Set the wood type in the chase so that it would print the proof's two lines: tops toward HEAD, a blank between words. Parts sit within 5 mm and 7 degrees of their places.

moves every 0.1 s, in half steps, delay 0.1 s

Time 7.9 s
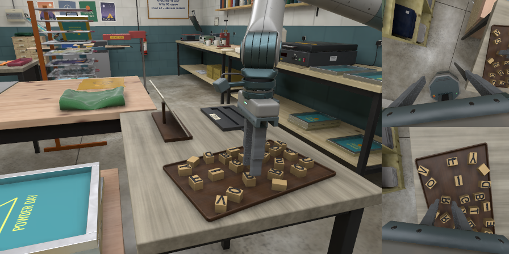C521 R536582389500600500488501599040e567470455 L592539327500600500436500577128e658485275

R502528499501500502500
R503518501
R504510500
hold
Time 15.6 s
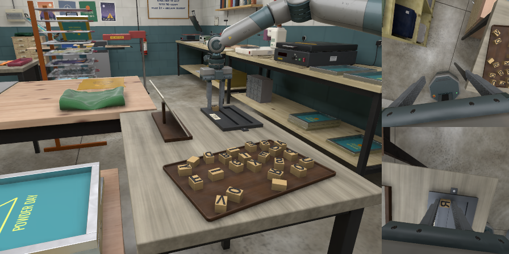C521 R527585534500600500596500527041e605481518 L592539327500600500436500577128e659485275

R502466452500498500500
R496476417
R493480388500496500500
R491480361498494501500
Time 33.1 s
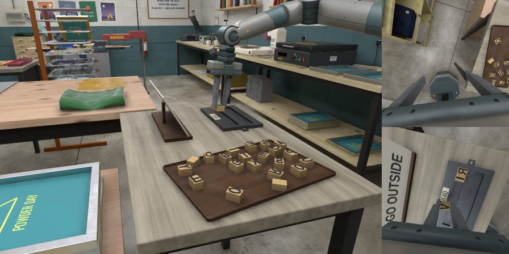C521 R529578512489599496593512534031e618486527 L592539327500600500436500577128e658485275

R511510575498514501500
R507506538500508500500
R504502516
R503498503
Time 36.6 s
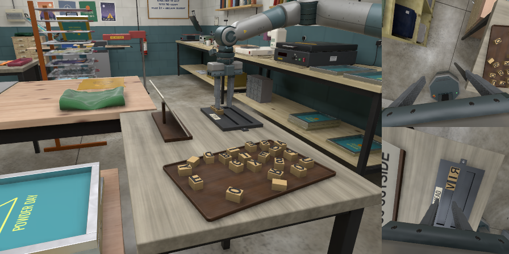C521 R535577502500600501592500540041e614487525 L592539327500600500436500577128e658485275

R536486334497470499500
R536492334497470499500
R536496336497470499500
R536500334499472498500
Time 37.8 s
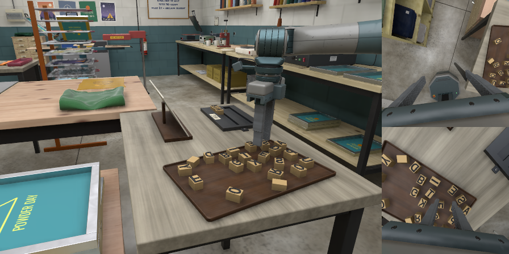C521 R551579420500600501561499579041e581517498 L592539327500600500437500577128e658485275

R507504486497496499500
hold
hold
hold
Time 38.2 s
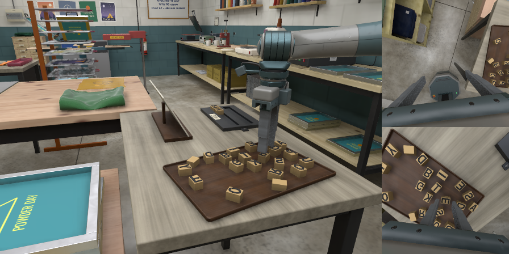C521 R552580417500600500559500581041e580518497 L592539327500600500437500577128e658485275

R502510499
R504524498
R504530498
R502526499
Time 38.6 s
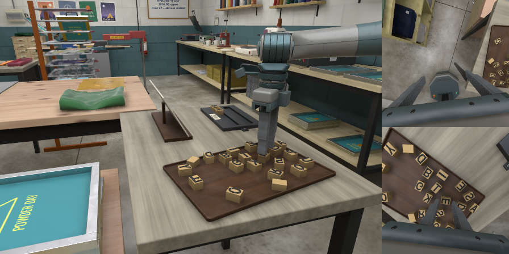C521 R552583417500600500559500581041e580519497 L592539327500600500436500577128e658485275

R502518499501500502500
R503510501
hold
R503500501
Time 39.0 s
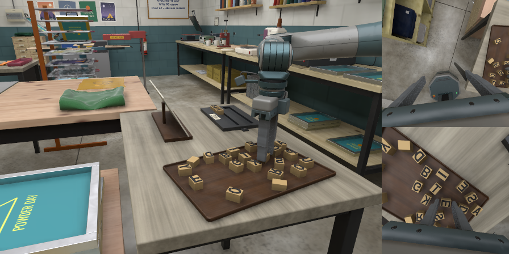C521 R552587417500600500559500581041e580520497 L592539327500600500436500577128e658485275

hold
R502498499500500500460
hold
hold
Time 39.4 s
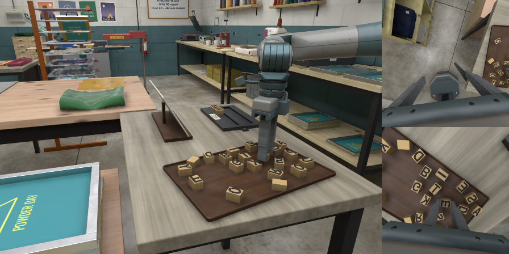C521 R552587417500600500559500581031e580520497 L592539327500600500436500577128e658485275

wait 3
R503484501
R503470501
R503454501
R503448503
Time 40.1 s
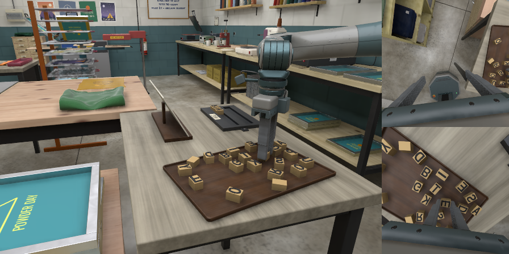C521 R552584417500600500559500581031e580519497 L592539327500600500436500577128e658485275

R499454520500504500500
R495468541500508500500
R489478574501514502500
R485482599500520504500
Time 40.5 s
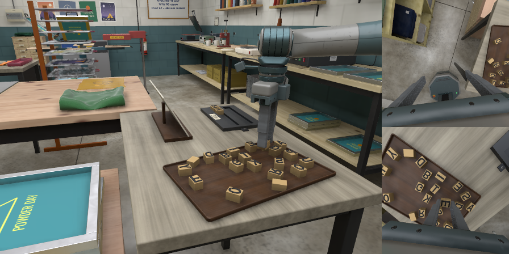C521 R551577421500600500561500579031e583514502 L592539327500600500437500577128e658485275

R479482623498524505500
R475484640498528505500
R475488649498528505500
R473492651498530505500e588422561
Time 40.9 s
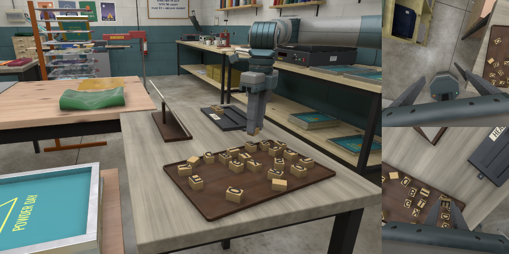C521 R547575443497600499572503569031e598499516 L592539327500600500437500577128e658485275

R473494650498530505500
R473498650498530505500
R473502651498528505500
R473504651498528505500
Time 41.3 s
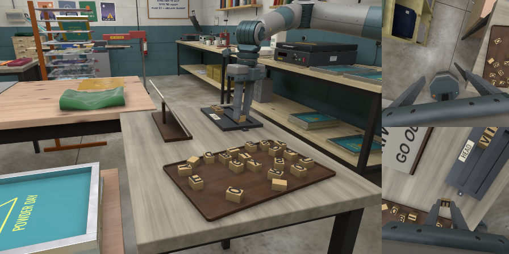C521 R541574470494600498584506554031e612487524 L592539327500600500436500577128e658485275

R473506651498530505500
R475510649498530505500e534488514
R475512640498528505500e524500512
R477514624498524505500e515510509
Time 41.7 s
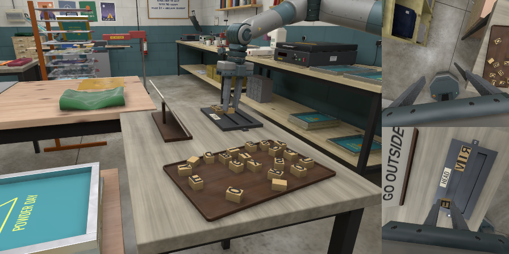C521 R537576494492600497591509540031e618483527 L592539327500600500436500577128e658485275

R483514596500518504500
R491514567500512504500
R495508536
R500502515501504502500
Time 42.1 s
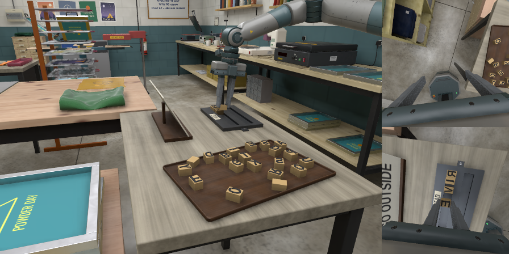C521 R533579514488599496595512528031e621485528 L592539327500600500436500577128e658485275

hold
hold
hold
R504508498
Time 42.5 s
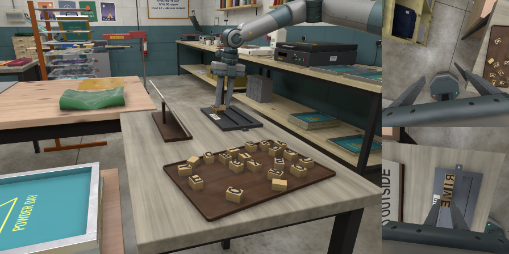C521 R533580515488599497596512527031e621485528 L592539327500600500436500577128e658485275

R504520498
R502524499
R503520501
R505512502
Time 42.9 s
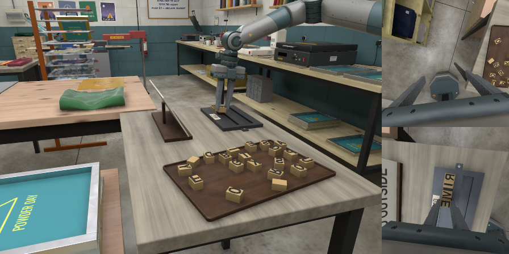C521 R533583515488599497596512527031e620485528 L592539327500600500436500577128e658485275

R509506501
R507502501503500492500
R504502500504500483500
R500506504505500481500
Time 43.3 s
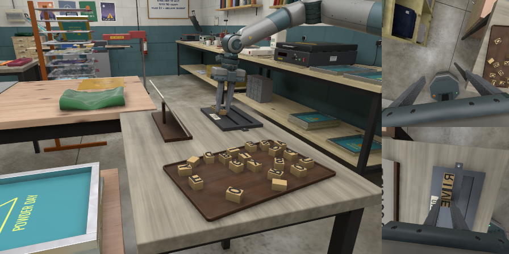C521 R533585515490599498596510527031e618486527 L592539327500600500436500577128e659485275

R499508507504500483500
R499504513
R497498514
R498498512
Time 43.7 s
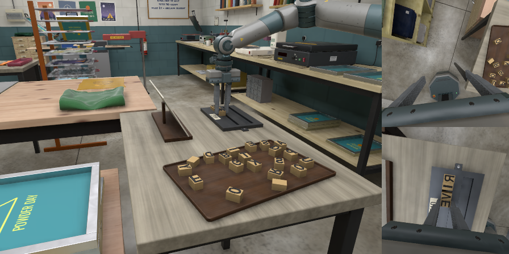C521 R532586517500600500596500527031e613489525 L592539327500600500437500577128e658485275

R500500506502500499510
hold
hold
hold
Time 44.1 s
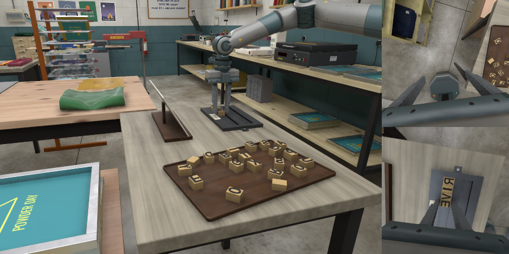C521 R532587518500600500596500527041e612490525 L592539327500600500436500577128e659485275

hold
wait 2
R503476501
R503458497
R506454478500490500500
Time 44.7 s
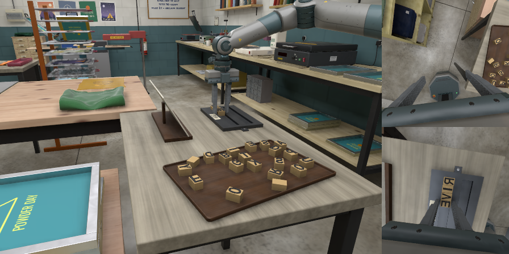C521 R532586518500600500596500527041e612489525 L592539327500600500436500577128e659485275

R512466450500476500500
R517476415500456500500
R521478388500442500500
R524480363498430501500e488516496
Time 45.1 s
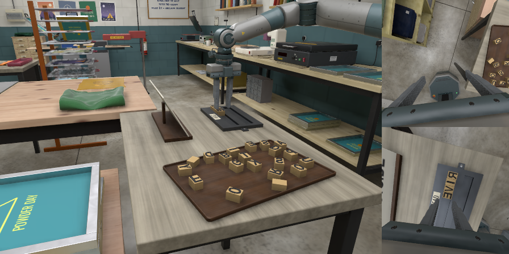C521 R534579508500600501590500543041e614487525 L592539327500600500436500577128e658485275

R527482344498420501500
R529484334497414499500
R530486332499412498500
R532490331499414498500
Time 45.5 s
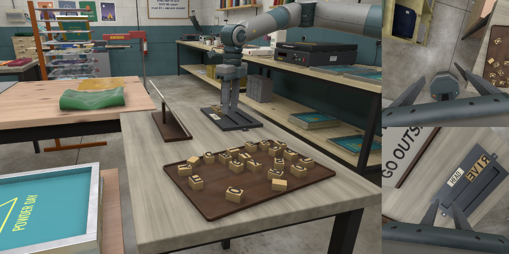C521 R538576480500600500558500581041e609491523 L592539327500600500436500577128e658485275

R530494332500414500500
R530496332498414501500
R530498332498414501500
R530500332499414498500
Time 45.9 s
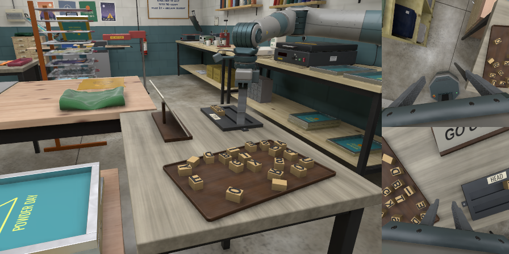C521 R543575454500600501515499599041e599499517 L592539327500600500436500577128e658485275

R530504332499414498500
R530506330499414498500
R530508332498414501500e412582376
R529512343498420501500e422568374
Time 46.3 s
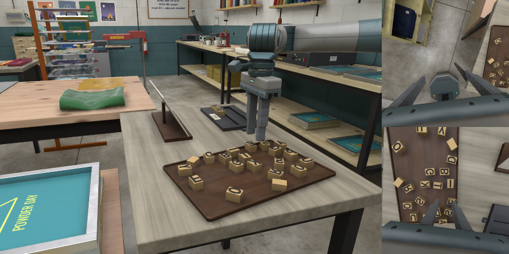C521 R548577420500600500456500590041e579518495 L592539327500600500436500577128e658485275

R527514361500428500500e436554381
R521514394500446500500
R515512425498462501500
R510508461498480501500
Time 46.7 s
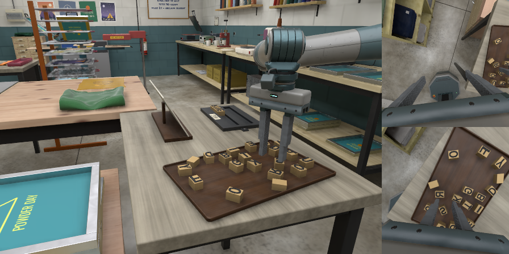C521 R552579397500600501423500564041e570526477 L592539327500600500437500577128e658485275

hold
hold
hold
R502498499
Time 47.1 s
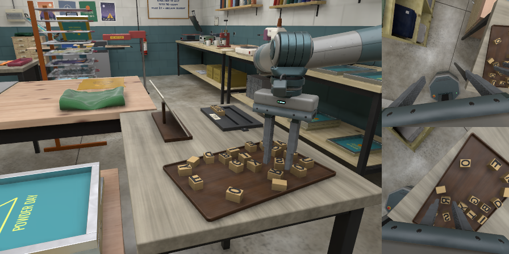C521 R553580394500600500419500559041e569527476 L592539327500600500437500577128e658485275

R502500499
R502510499
R502522499500498500500
R503528501
R502526499
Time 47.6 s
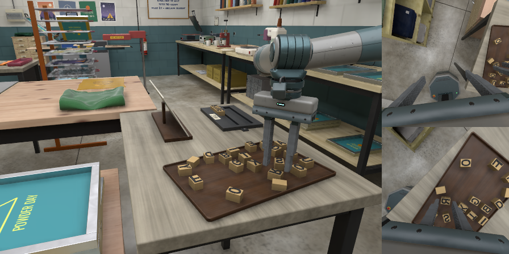C521 R553582393500600500419500559041e569528476 L592539327500600500436500577128e658485275

R504518498
R504512498
hold
R503500501
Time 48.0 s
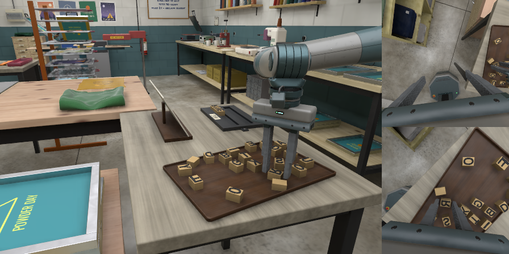C521 R553587393500600500419500559041e570529476 L592539327500600500436500577128e658485275

hold
R503498501501500502460
hold
hold
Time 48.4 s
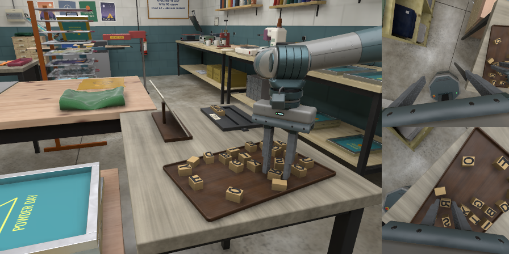C521 R553587394500600500419500559031e570529476 L592539327500600500436500577128e658485275

hold
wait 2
R502484499
R502470499
R502454499
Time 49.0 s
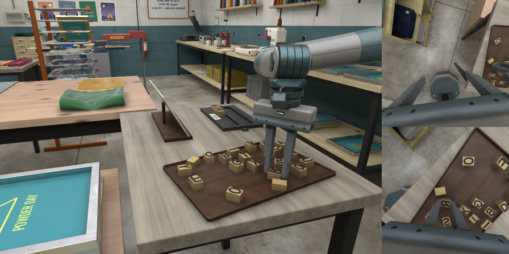C521 R553586393500600500419500559031e570529476 L592539327500600500436500577128e658485275

R503448503500502500500
R500456522500512500500
R495468545500526500500
R491478577499542503500
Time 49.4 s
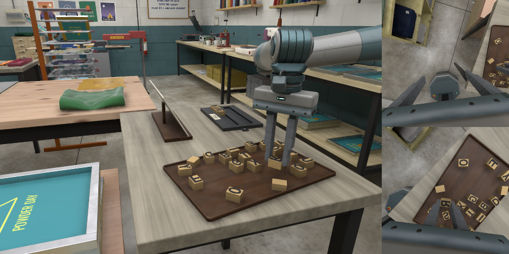C521 R552577397499600500423500564031e570525479 L592539327500600500437500577128e658485275

R487482605499556503500
R482484631497570503500
R479486649497580503500
R478488656497586503500
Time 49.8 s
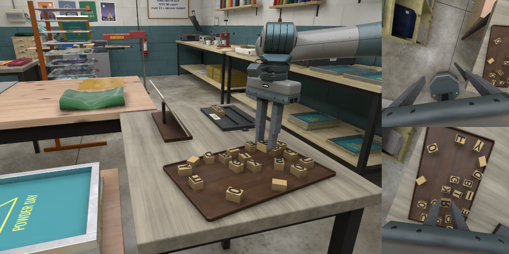C521 R549575418498600499454500589031e580516498 L592539327500600500437500577128e658485275

R478490658497586503500
R478492658497586503500
R477494659495586504500e595416580
R477496659495586504500
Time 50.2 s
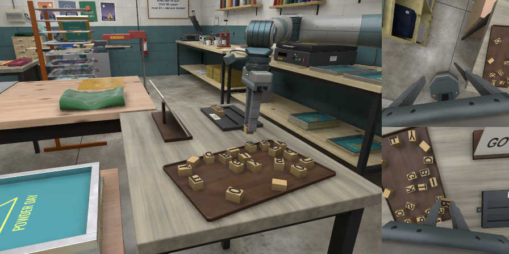C521 R544574446495600499506502600031e598500516 L592539327500600500436500577128e658485275

R477500661493586505500
R477504661493586503500
R479506660493588503500
R478508658493588503500e556466525
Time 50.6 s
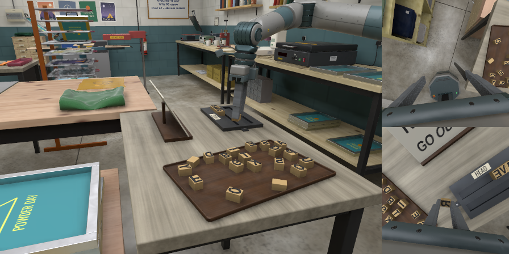C521 R539575475492600497557507582031e613488525 L592539327500600500436500577128e658485275

R478510656493586503500e547478520
R478512647493580503500e534488514
R481514633494570502500e521494509
R488514602494554502500
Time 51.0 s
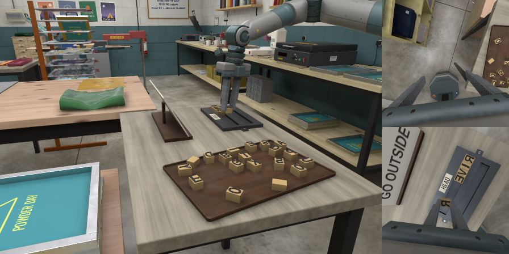C521 R535578502490599496589511543031e620484528 L592539327500600500436500577128e658485275

R492512570496538502500
R498506538499520503500
R500502515
hold
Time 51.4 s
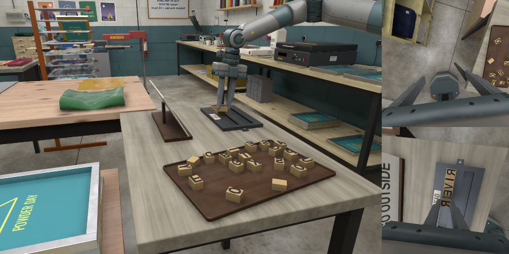C521 R534580511488599496595512527031e621484528 L592539327500600500436500577128e659485275

R502498499500500500500
hold
hold
R504508498
R504518498
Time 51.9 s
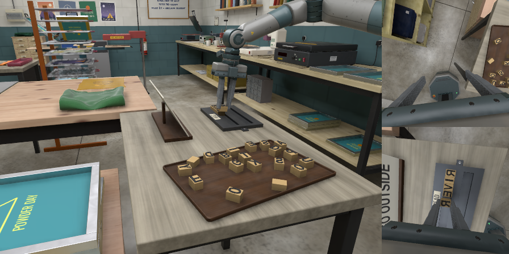C521 R534580511488599496595512527031e621484528 L592539327500600500436500577128e658485275

R502522499
R503520501
R505512502
R509506501502500499500
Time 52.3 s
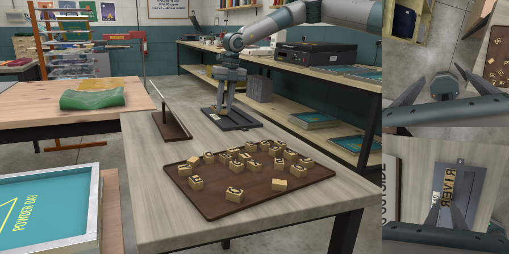C521 R534584511488599496595512527031e620485528 L592539327500600500436500577128e658485275

R509502501503500492500
R504502500504500483500
R501504502505500481500
R500508504504500483500
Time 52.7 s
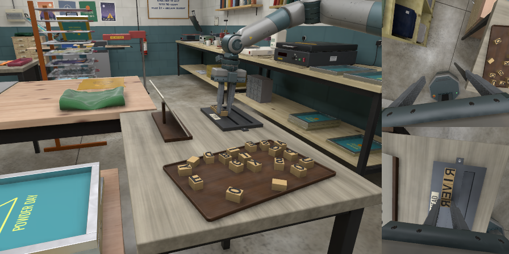C521 R534585511494600498596506527031e616487526 L592539327500600500436500577128e659485275

R500506504503500492500
R500502504501500497510
R503500501
hold
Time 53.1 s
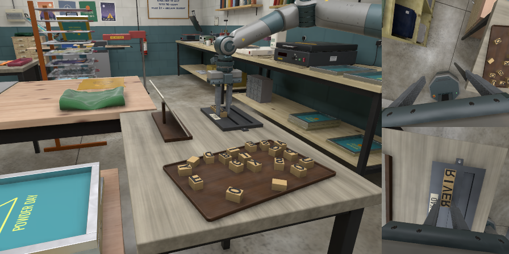C521 R534586512500600500596500527031e613488525 L592539327500600500437500577128e658485275

hold
hold
hold
R502476499
R503458497
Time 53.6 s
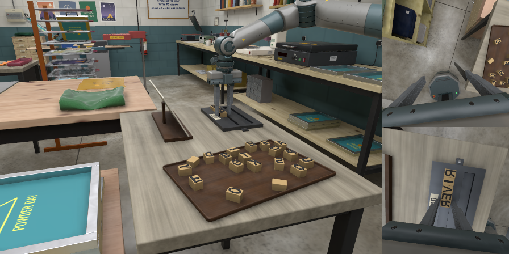C521 R534587512500600500596500528041e613488525 L592539327500600500436500577128e659485275

R504454479500502500500
R510466455500506500500
R514476423500510500500
R516480396500514500500e487510495
